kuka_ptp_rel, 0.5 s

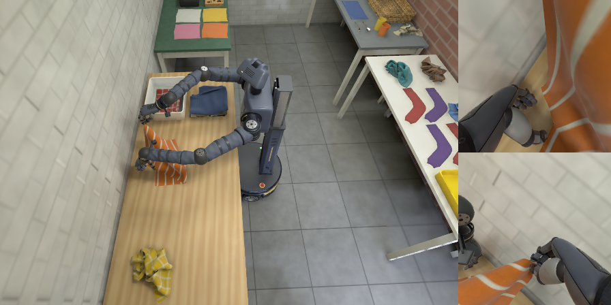R joints 106 -11 -89 50 56 -57 57, 697 190 285, 39 12 -91, 87 28 40, 0, tips 16 49 121, 22 57 125, 4 53 124, -13 51 122, -28 53 109. L joints 87 37 -87 42 93 -67 -15, 704 369 57, -23 8 -97, -92 31 24, 58, tips 15 -10 125, 21 -83 125, 4 -83 125, -13 -84 122, -27 -85 110. Torso joints 587. Base. Camera 153 1093 1423, 3 -53 -85, -100 -4 -1

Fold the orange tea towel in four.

R: PTP_REL {A1 0.39, A2 -2.33, A3 -0.58, A4 -2.54, A5 1.43, A6 1.07, A7 -0.96}
L: PTP_REL {A1 0.52, A2 2.70, A3 -1.53, A4 2.36, A5 0.78, A6 0.43, A7 0.78}
L: GRIP(58.0)
SET_base({forward 0.6, left 0.0, turn_left -0.12})
